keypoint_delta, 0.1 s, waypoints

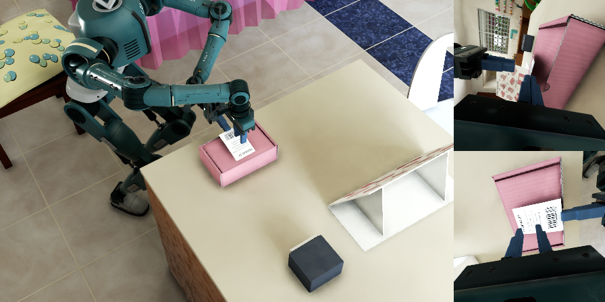R -21 1392 1171, 0 100 0, -51 -1 86, 26. L -68 1431 1242, 52 17 -84, -8 99 15, 0. Base. Camera 1536, -4 78 62, 100 5 0

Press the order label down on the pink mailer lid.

R501518499500500500499500499 L501512497501496500500504502 B500500500
